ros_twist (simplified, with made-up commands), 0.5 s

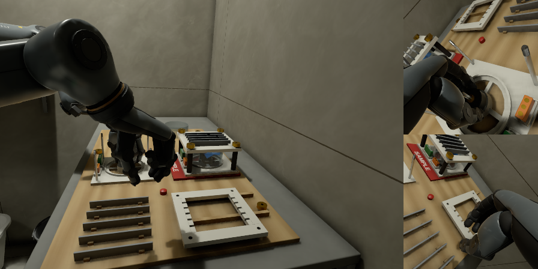R 617 -190 970, 0 0 -100, 90 43 0, 21, tips 17 28 123, 25 66 125, 6 66 124, -13 40 67. L 571 108 865, 1 0 -100, -87 50 -1, 31, tips 17 -21 124, 26 -69 125, 6 -68 124, -14 -43 57. Base. Camera 602 -574 1171, 27 91 -31, 96 -26 7

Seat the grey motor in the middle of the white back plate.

right_twist: {linear: {x: 0.000, y: 0.000, z: 0.000}, angular: {x: 0.00, y: 0.00, z: 0.00}}
right_gripper: {position: 0.021}
right_thumb: {thumb_x: 0.000, thumb_y: 0.000, thumb_z: 0.000}
right_index: {index_x: 0.000, index_y: 0.000, index_z: 0.000}
right_middle: {middle_x: 0.000, middle_y: 0.000, middle_z: 0.000}
right_ring: {ring_x: 0.000, ring_y: 0.000, ring_z: 0.000}
left_twist: {linear: {x: -0.001, y: 0.001, z: -0.005}, angular: {x: 0.00, y: 0.00, z: 0.00}}
left_gripper: {position: 0.036}
left_thumb: {thumb_x: -0.006, thumb_y: 0.060, thumb_z: 0.015}
left_index: {index_x: 0.002, index_y: -0.033, index_z: 0.008}
left_middle: {middle_x: 0.000, middle_y: -0.029, middle_z: 0.008}
left_ring: {ring_x: 0.000, ring_y: 0.000, ring_z: 0.000}
cmd_vel: {linear: {x: 0.000, y: 0.000}, angular: {z: 0.000}}
